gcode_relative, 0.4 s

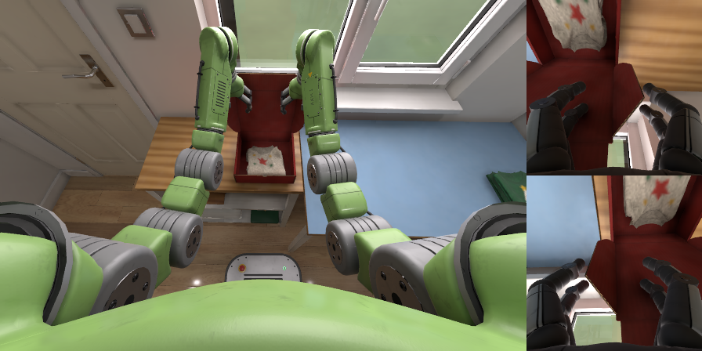R 661 -130 259, 26 -1 -97, 3 100 0, 82, tips 19 -49 146, 18 49 147, -18 48 147, -18 -49 147. L 668 108 260, 26 -1 -97, 2 100 0, 81, tips 19 49 147, 18 -49 147, -18 -49 147, -18 49 147. Base. Head 0 62. Camera 100 0 775, 47 0 -88, 0 -100 0

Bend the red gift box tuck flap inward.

T1 G91 G1 X-4.6 Y0.0 Z19.1 A0.0 B0.1 C1.2 S71.2
T1 M100 (thumb) -0.1 6.1 -0.4
T1 M100 (index) 0.0 -5.8 0.0
T1 M100 (middle) 0.0 -5.8 0.0
T1 M100 (ring) 0.0 6.7 0.0
T2 G91 G1 X-4.5 Y0.3 Z18.5 A0.6 B-0.3 C-1.2 S57.1
T2 M100 (thumb) 0.0 -11.9 0.0
T2 M100 (index) 0.0 14.1 0.0
T2 M100 (middle) 0.0 13.7 0.0
T2 M100 (ring) 0.0 -13.2 0.0
